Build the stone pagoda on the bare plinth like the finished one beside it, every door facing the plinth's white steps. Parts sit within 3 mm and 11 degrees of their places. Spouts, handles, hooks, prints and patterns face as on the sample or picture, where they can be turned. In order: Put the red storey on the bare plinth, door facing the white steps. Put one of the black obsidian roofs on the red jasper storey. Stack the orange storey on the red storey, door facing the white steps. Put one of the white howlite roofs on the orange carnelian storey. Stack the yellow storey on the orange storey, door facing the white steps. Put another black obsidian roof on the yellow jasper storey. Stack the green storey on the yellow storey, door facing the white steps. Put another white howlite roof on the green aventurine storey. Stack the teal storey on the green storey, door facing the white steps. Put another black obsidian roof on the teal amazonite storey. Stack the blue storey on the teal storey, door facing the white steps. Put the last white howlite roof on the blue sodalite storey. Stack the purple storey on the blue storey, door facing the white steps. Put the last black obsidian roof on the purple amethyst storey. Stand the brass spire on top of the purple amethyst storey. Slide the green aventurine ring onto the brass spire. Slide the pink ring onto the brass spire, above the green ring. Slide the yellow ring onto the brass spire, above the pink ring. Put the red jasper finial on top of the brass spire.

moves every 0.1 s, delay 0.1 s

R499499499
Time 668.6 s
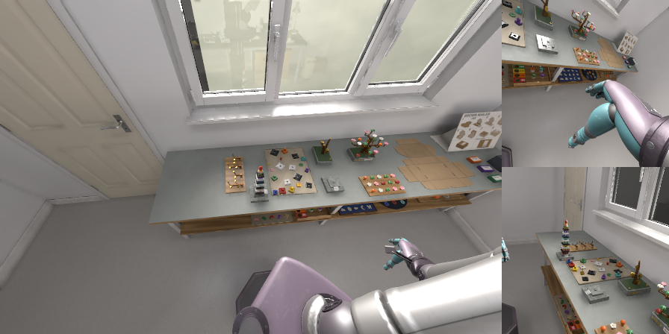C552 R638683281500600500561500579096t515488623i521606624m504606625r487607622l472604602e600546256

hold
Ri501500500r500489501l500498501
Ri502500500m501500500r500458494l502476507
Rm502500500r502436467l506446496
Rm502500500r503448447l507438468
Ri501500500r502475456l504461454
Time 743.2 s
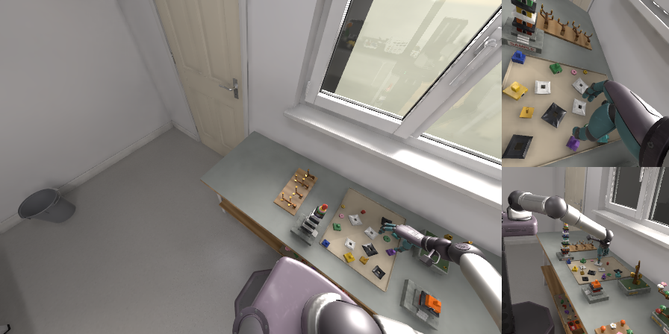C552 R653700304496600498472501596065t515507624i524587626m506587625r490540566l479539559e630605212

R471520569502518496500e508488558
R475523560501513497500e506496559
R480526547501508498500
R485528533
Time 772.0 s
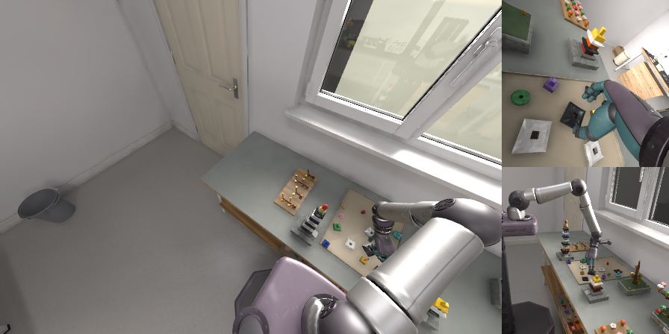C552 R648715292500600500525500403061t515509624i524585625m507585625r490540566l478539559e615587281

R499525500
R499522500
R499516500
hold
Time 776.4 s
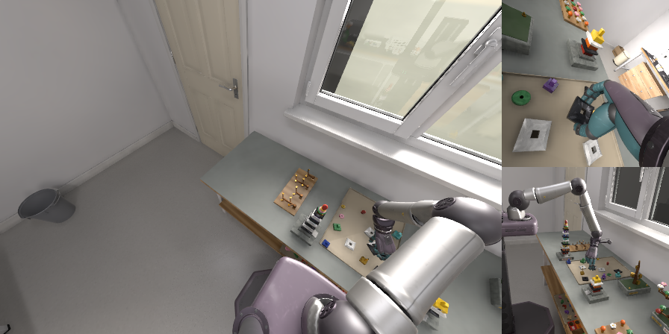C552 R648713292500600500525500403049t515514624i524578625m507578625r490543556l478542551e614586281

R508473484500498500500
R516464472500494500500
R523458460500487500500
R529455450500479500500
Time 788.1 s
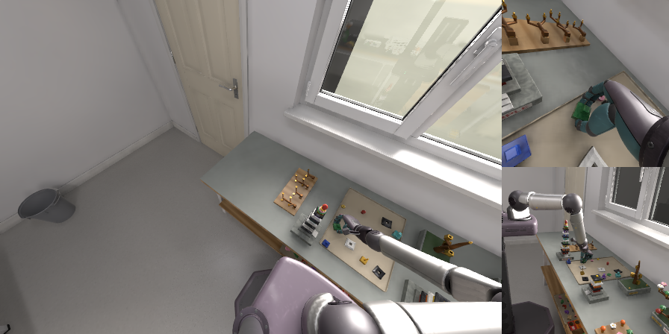C552 R615723321482598503515500599032t515522625i524569626m506570626r490540566l478539560e633604238

Rt502521494i499491497m500492497
R500498500r500500497l501501497
R500494500i499490498m499491497r500500497l501501497
R499489500t502519495
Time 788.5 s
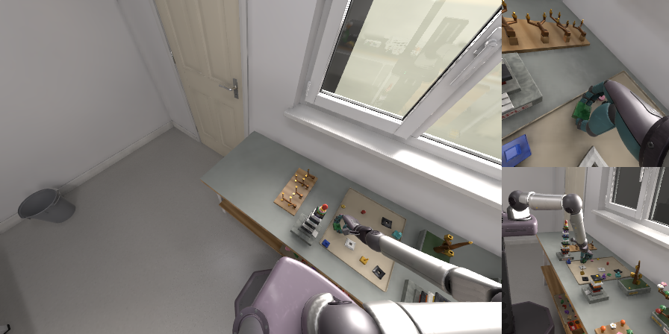C552 R615723321482598502515500599029t515525624i524569625m507569625r490540562l479540556e633604238

R499479500r500500497l500500498
R499472499i499489497m500491497r500500497l500500498
R499471499
R500477499r500501498l500501498
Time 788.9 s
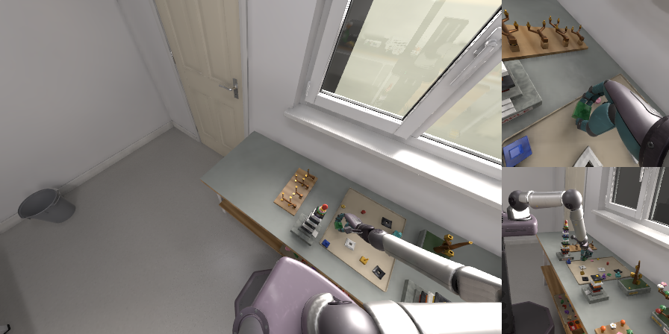C552 R615716321483598503515500599029t515525624i524569626m506569625r490540559l479540553e632596238

R499485500
hold
R499497500r499501499l500501499
hold
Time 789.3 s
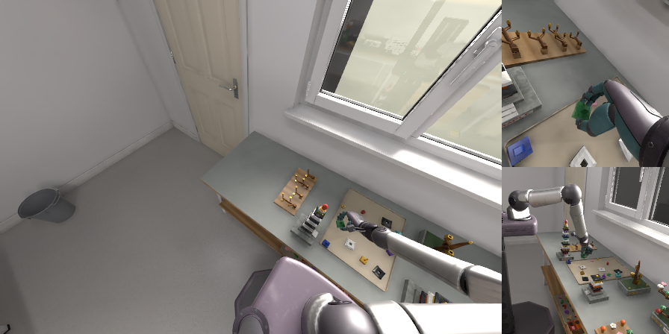C552 R615712321483598503515500599029t515525624i524568626m506569625r490541557l479541552e631593238

hold
R501493497r500501499
R504486494500501500500
R512476484500503500500
R520470473500507500500
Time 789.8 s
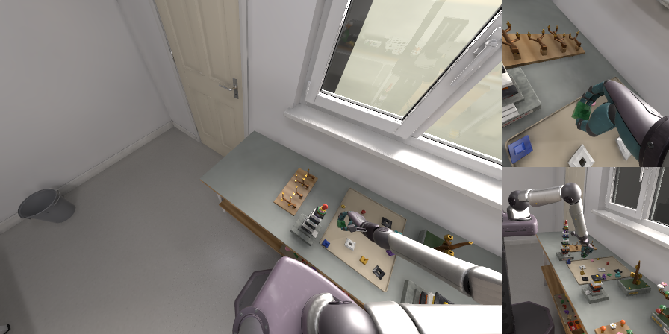C552 R616710320482598503515500599029t515525624i524568626m506569625r490542556l478542551e631591237

R528469462500516500500
R531471457500525500500
R532475456500533500500e486471462
R532478456500538500500e485473467
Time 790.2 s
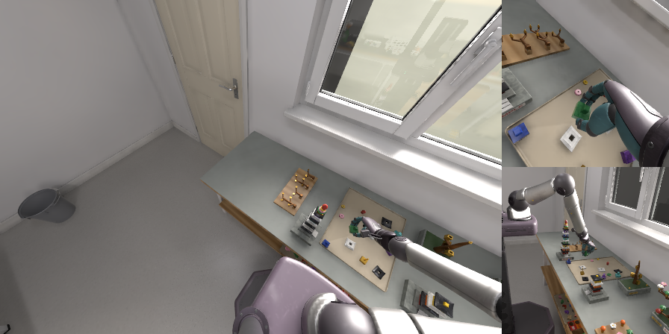C552 R624701309483598506533500594029t515525624i524568626m506569625r490542556l478542551e628582227

R531481457500540500500e485476472
R531482457499540500500e485476478
R531482457499540500500e485476483
R531482457499540500500e485476488
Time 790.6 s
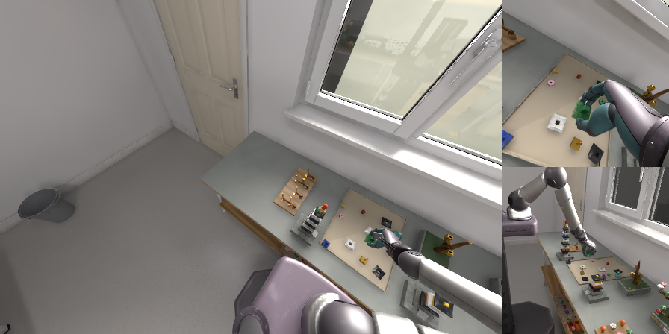C552 R636694294488598513574500567029t515525624i524568626m506569625r490542556l478542551e622572215

R530482457500540499500e485476493
R530482457500540499500e485477497
R530482457499540499500e485477502
R530482457499541500500
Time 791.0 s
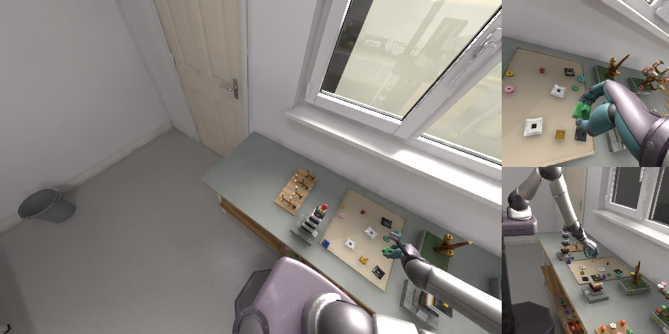C552 R645689282494598517594500534029t515525624i524568626m506569625r490542556l478542551e618566213

R530482458499541500500
R530482459500541500500
R531483459500540500500e490484510
R531484458500540500500e492488508
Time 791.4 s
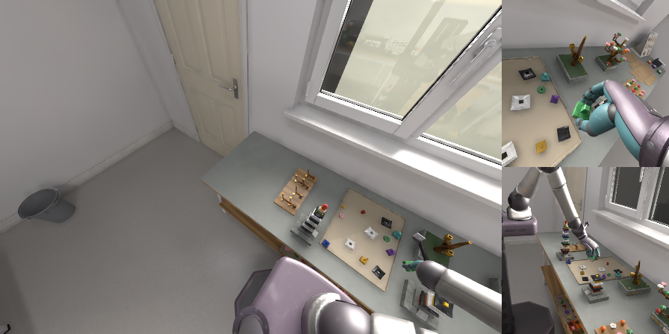C552 R656683269502598518599500488029t515525624i524568626m506569625r490542556l478542551e614559215

R532486457499540500500e495492506
R532489456499538500500
R532494456499531500500t503519495r500501500
R531499457500522500500
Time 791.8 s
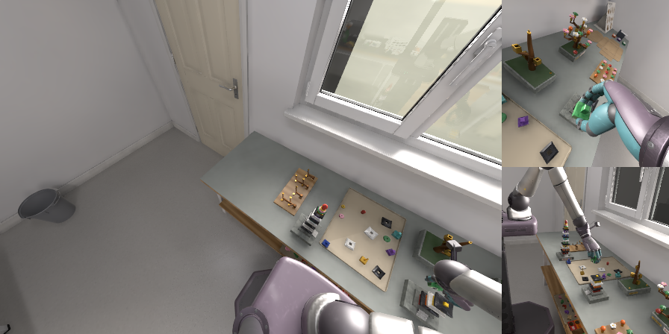C552 R667679255509598515585500447029t515525624i524568626m506569625r490542556l478542551e612556217

R527506463500513500500
R521511471
R513512481
R508510489
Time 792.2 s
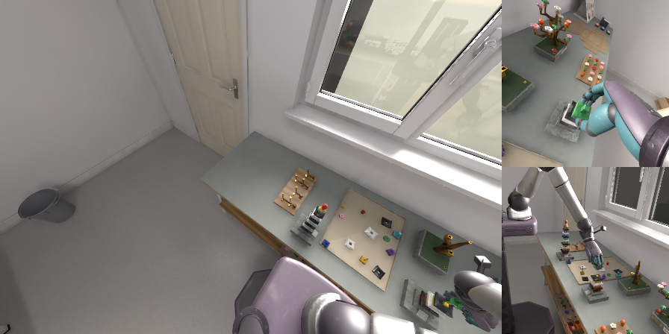C552 R676682243511599513576501435029t516525624i524568626m506569625r490543556l478542551e613559215

hold
hold
R499500499
hold
hold
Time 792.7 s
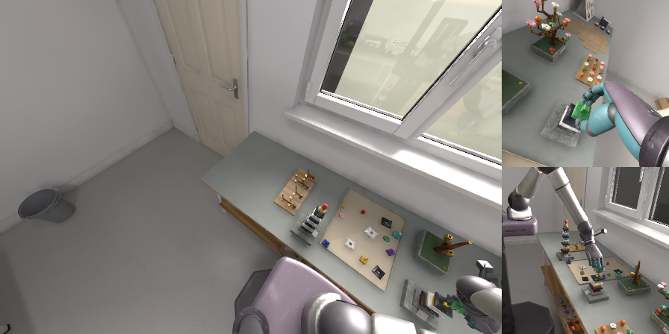C552 R677684241511599513576500435029t516525624i524568626m506569625r490543556l478542551e614560214

hold
hold
R498499500
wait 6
R500504499
R500509499500499499500
R500516498e509515496
R500519499e511517496
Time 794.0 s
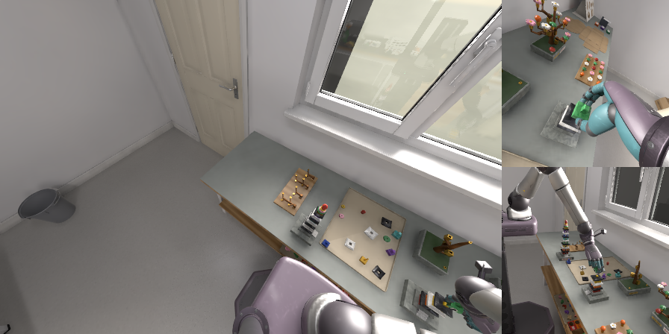C552 R677685241511598513576500435029t516525624i524568626m506569625r490543556l478542551e616562214

R500517498e509514497
R500512499e507511499
R500507499e504507499
R499505500
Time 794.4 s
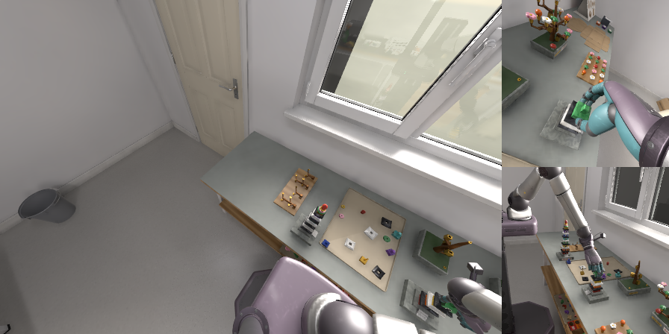C552 R677691241512598513576500435029t516525624i524568626m506569625r490543556l478542551e618566213

R499504499
R499504500
hold
hold
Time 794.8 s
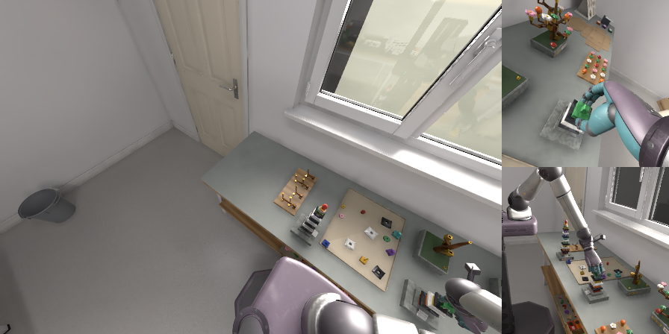C552 R678692241512598513576500435029t516524624i524568625m506569625r490543556l478542551e619568213

hold
Rt500510498i499495499m500496499
Rt500501500i500500501m500499500
Rt500498500i500502500m500502500
Rt500496500i500504500m500504500
Rt500495500i500506499m500506500r500499502l500499501
Rr500500504l500498504
Rt499498500r500499504l500499503
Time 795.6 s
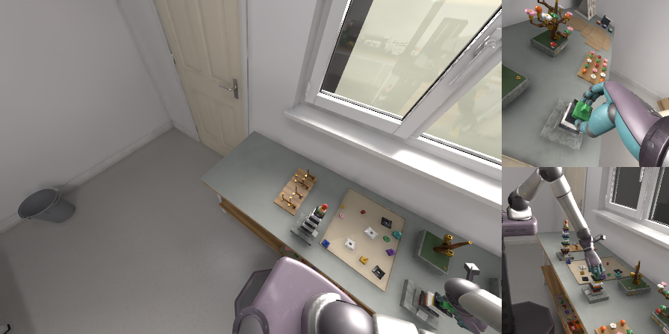C552 R677693241512598513576500435039t516519624i524574625m507574625r490542557l478541552e619568213

Rl501499505
Ri500499500m500499500r500497504l501499504
R498498499m500499500r500498504l501499504
Rr500499504
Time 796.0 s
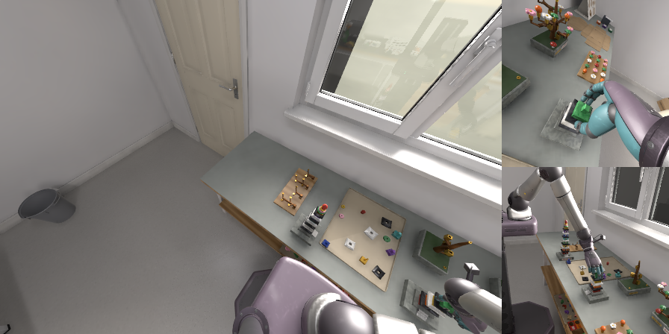C552 R677693241512598513576500435042t515518624i524576625m507576625r490541561l479539557e619568213

Rr500500502l500500502
R499496500r500500502l500500501
R499490500
R499481500
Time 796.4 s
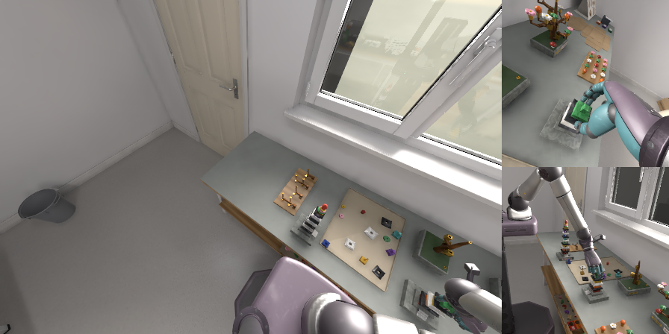C552 R677692241512598513576500435041t515518624i524574625m507575625r490540565l479539560e619567213

R499470500
R498465503t500492500i500509500m500509500
R496468510499501501500
R492479524499503502500e494487514
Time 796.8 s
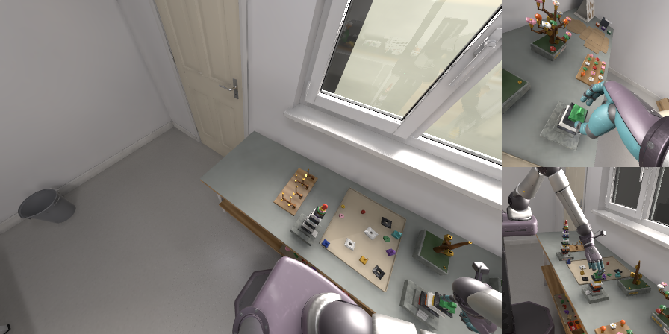C552 R677683241512598513576500435049t515515624i524579625m507579625r490540566l479539560e614559214

R488492541498504502500e506501525
R483506558497506503500e516513536
R480517570496508504500e523524548
R477524577496509504500e526533557
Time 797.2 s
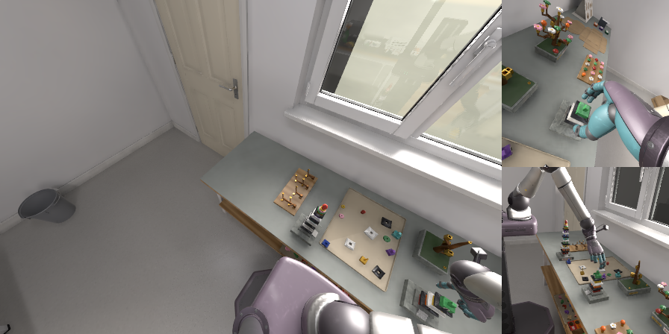C552 R674681254510599511573500432058t515510624i524583625m507584625r490540566l479539560e617561224

R476528579496510504500e525540561
R476530579496510504500
R476532579496510505500
R477533577496509505500
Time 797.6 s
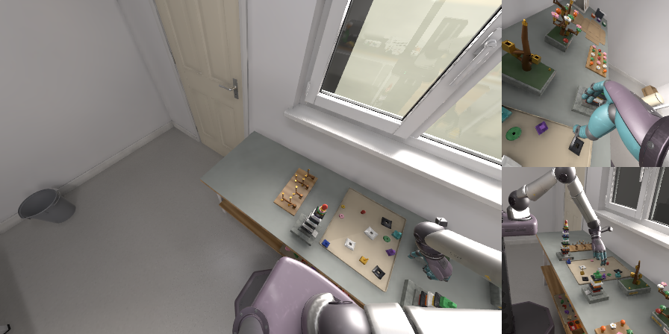C552 R667690279506600505565500424058t515510624i524583625m507584625r490540566l479539560e625574244

R478535573496508505500
R480536564497507504500
R483537554498506503500
R486535542
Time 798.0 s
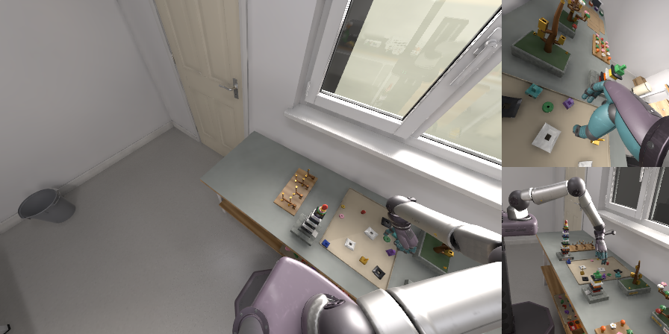C552 R661700300501600501558500419058t515510624i524583625m507584625r490540566l479539560e626587259

R490533529
R494528518
R497521509
R499513504
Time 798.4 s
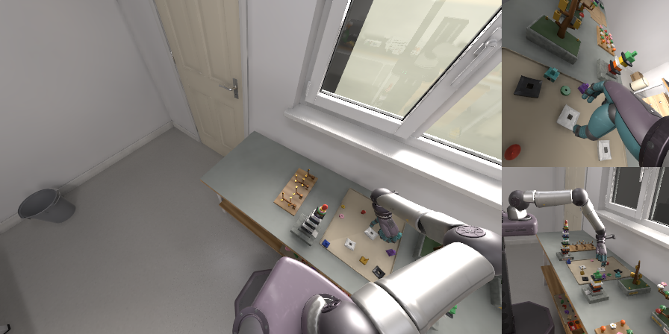C552 R657711311500600500556500417058t515510624i524583625m507584625r490540566l479539560e624599270

hold
hold
R499500499
hold
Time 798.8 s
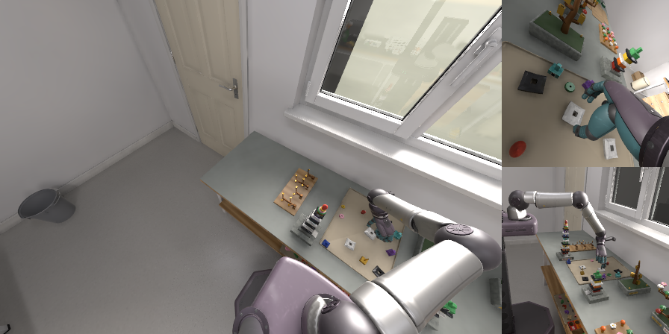C552 R657715312500600500556500417058t515510624i524583625m507584625r490540566l479539560e624603271

hold
hold
hold
R501499499
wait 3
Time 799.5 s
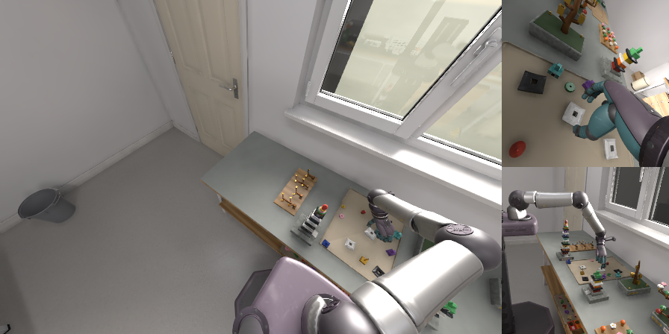C552 R657715312500600500556500417058t515510624i524583625m507584625r490540566l479539560e624602271

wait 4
R499505499
R499512499
R499521498
R500525498
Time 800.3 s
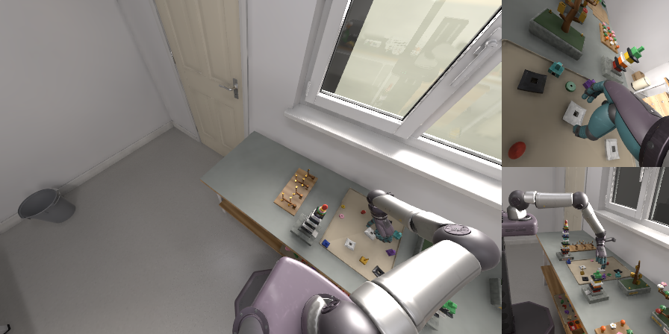C552 R657717312500600500556500417058t515510624i524583625m507584625r490540566l479539560e624604272

R500522499
R500516499
hold
hold
